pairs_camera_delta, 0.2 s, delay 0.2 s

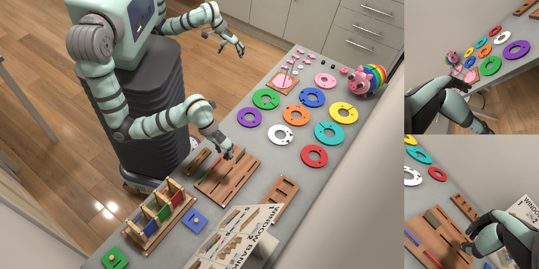R 71 63 1027, 1 56 83, 78 51 -36, 15, tips 13 26 104, 18 54 105, 4 53 105. L 123 -355 1318, 3 57 82, -96 -21 18, 81, tips 13 10 103, 18 -89 104, 3 -90 105. Base. Camera 1023, -3 -57 -82

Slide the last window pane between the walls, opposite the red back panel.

R: position x=+66 y=-16 z=+54 rotation rx=-0.4 ry=+1.2 rz=+0.0 grip=+1 thumb thumb_x=+0 thumb_y=+0 thumb_z=+0 index index_x=+0 index_y=+0 index_z=+0 middle middle_x=+0 middle_y=+0 middle_z=+0 | L: position x=+0 y=+0 z=+0 | base forward=+0 left=+0 turn_left=+0.0
